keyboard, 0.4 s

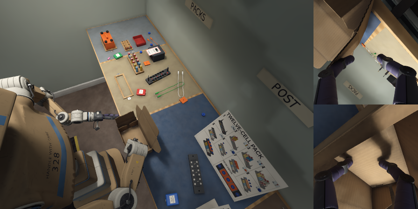R -88 999 278, 4 95 31, -99 0 12, 53, tips 0 -35 147, 0 35 147. L -228 929 445, 91 36 20, -41 74 54, 46, tips 0 31 146, 0 -31 146. Base. Camera 1869, 3 86 50, 100 -3 0

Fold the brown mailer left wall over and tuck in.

R> d1 z8 thumb 0 3 -1 index 0 -3 0 L> d27 r5 s28 k4 q5 j6
